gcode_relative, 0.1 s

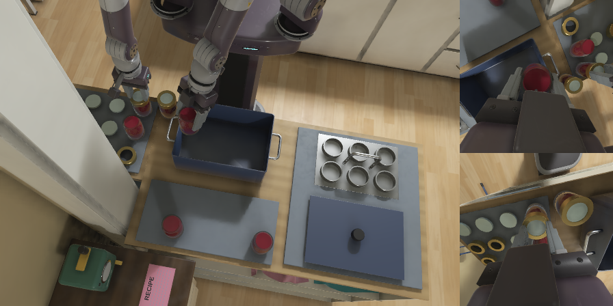R 317 -246 110, 1 0 -100, 1 100 0, 39. L 408 -61 188, 30 -22 -93, -59 -81 0, 56. Base. Camera 869 96 1080, -39 -3 -92, -18 98 4

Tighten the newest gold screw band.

T1 G91 G1 X-0.3 Y0.1 Z-1.4 A-0.1 B0.1 C-0.9 S38.7
T2 G91 G1 X0.0 Y0.0 Z0.0 A0.0 B0.0 C0.0 S48.4
